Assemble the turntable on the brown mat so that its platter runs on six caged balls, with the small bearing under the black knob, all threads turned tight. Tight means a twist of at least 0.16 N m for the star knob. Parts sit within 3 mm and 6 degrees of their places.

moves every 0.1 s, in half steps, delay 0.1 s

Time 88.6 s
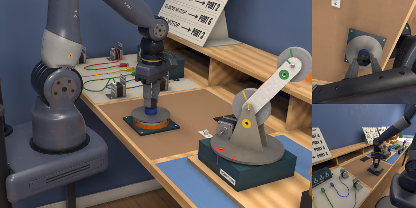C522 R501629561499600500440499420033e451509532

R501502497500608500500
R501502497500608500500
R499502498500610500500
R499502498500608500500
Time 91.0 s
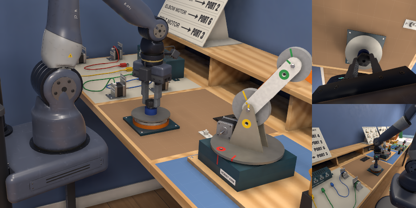C522 R501629561500600499577500436033e451509532

hold
hold
R500498500
hold
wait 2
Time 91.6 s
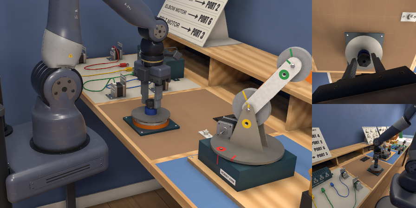C522 R501629561500600499571500429043e452509533

R500496500500484500500
R500494500500466500500
R499496498500444500500
R501498497500422500500
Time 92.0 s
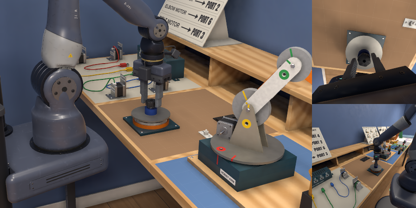C522 R502629561500600499582500442043e451509532

R501500497500408500500
R500500500500402500500
R500500500500398500500
R500500500500396500500
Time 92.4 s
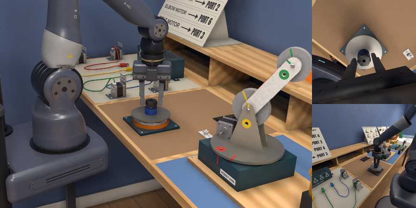C522 R502629561500600499600500509043e451509532

R500500500500398500500
R500500500500398500500
R499500498500398500500
R499500498500398500500
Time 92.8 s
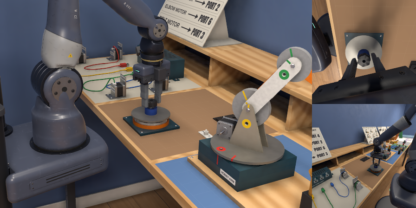C522 R502629561500600500565500576043e451509532

R500498500500398500500
R500498500498396501500
R502500499498398501500
R502500499500398500500
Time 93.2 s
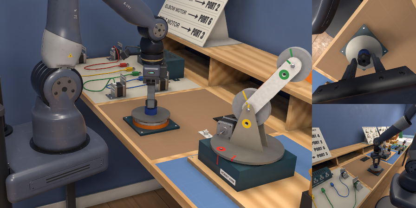C522 R501629561500600499494501600043e451509532

R499500498501396502500
R499500498500396500500
R500500500500398500500
R500500500500400500500
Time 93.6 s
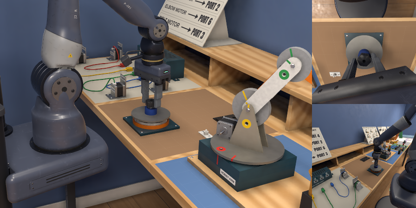C522 R502629561500600500425500566043e451509532

R500500500500400500500
R499500498500398500500
R499500498500396500500
R500498500500396500500
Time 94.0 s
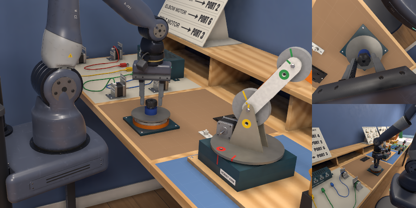C522 R501629561500600500400500496043e451509532

R500498500500400500500
R500500500500400500500
R499500498500398500500
R502500499499402498500
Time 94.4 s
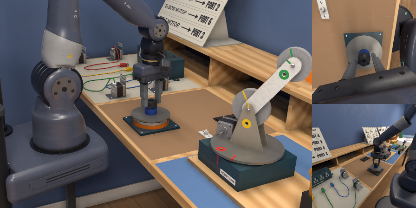C522 R501629561499600500431499427043e451509532

R502500499500426500500
R500500500500454500500
R499500498500480500500
R499500498500494500500
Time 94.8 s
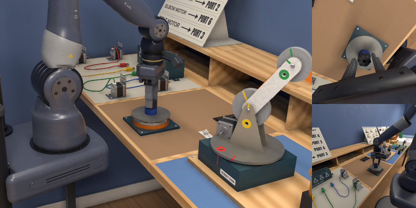C522 R502629561500600500473499404043e451509532

hold
R500498500500500500481
hold
hold
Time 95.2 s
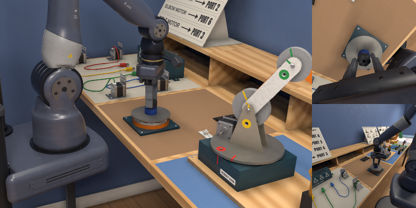C522 R502629561500600499474499403035e451509532

hold
R500500500500506500500
R500500500500528500500
R500500500500552500500
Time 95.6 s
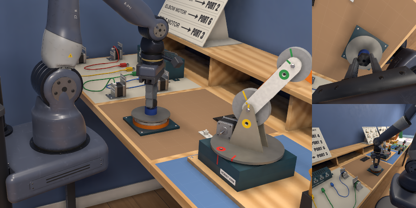C522 R502629561500600499470499405032e451509532

R500500500500578500500
R500500500500598500500
R500500500500608500500
R500500500500608500500
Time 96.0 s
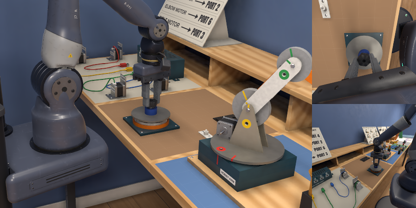C522 R502629561500600499420499440032e451509532

R499500498500610500500
R499500498500608500500
R499500498500608500500
R500500500500606500500
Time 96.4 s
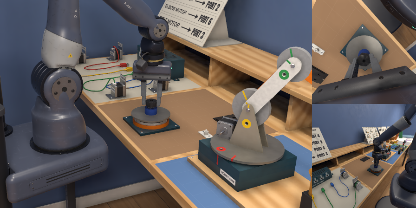C522 R502629561500600500402500518032e451509532

R500500500500606500500
R500500500500610500500
R500500500500608500500
R499500498500608500500
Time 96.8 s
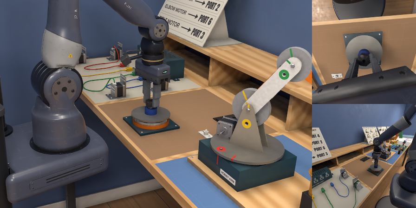C522 R502629561500600500445500584032e451509532

R499500498500608500500
R500500500500608500500
R500500500500608500500
R500500500500610500500
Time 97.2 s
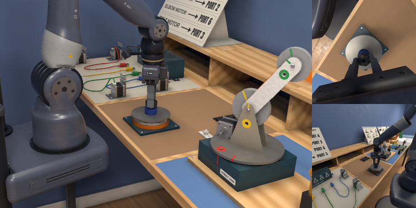C522 R502629561500600500522500598032e451509532

R500500500500610500500
R500500500500606500500
R500500500500606500500
R500500500500608500500
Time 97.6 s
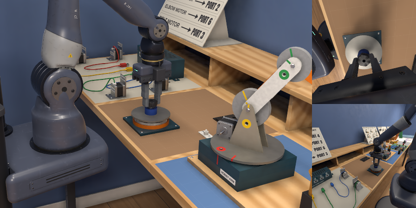C522 R502629561500600500586500550032e451509532

R500500500500608500500
R500500500500608500500
R500500500500608500500
R500500500500604500500
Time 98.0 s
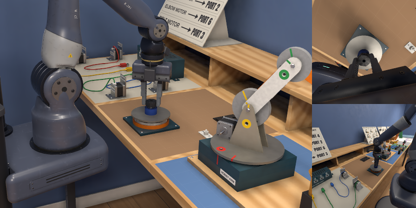C522 R502629561500600500596500473032e451509532

R500500500500578500500
R500500500500544500510
R500500500500522500500
hold
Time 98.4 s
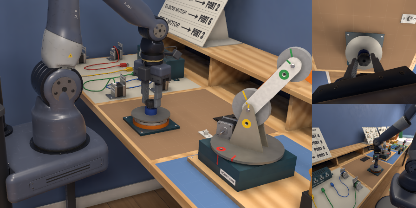C522 R502629561500600500571500430042e451509532

R499500498
hold
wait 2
R500500500500474500500
R500500500500444500500
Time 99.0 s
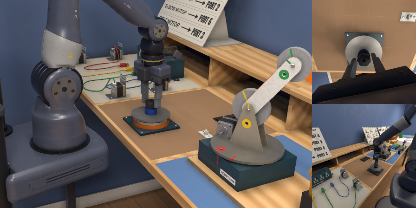C522 R501629561500600500571500429042e451509532

R500500500500418500500
R500500500500402500500
R499500498500396500500
R501498497500394500500
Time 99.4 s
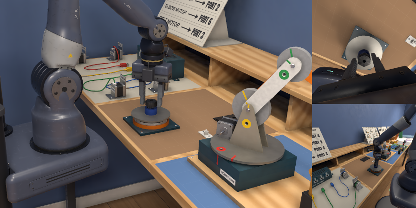C522 R502629561500600499598500479042e451509532

R502498499500394500500
R500500500500390500500
R500500500500392500500
R500500500500394500500
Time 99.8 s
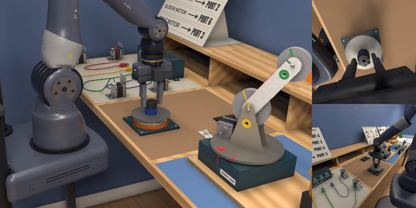C522 R502629561500600500583500556042e451509532

R500500500500392500500
R499500498498394501500
R499498498498392501500
R500498500500392500500
